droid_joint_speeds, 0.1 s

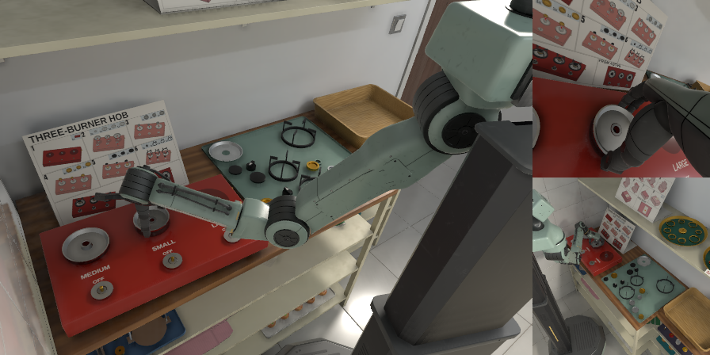R joints -72 32 74 -36 -98 78, 387 553 100, -1 3 -100, 97 -23 -1, 92, tips 19 -1 149, 31 111 150, 8 110 150, -13 52 67. Torso joints 739. Base. Camera -385 467 909, 72 -23 -65, -22 -97 9

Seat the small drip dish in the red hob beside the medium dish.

[0.00, -0.01, -0.09, 0.01, 0.08, 0.06, 0.33, 0.000, 0.000, 0.000, 0.000, 0.000, 0.000, 0.000, 0.000, 0.000, 0.000, 0.000, 0.000, 0.000, 0.000, 0.000, 0.00]
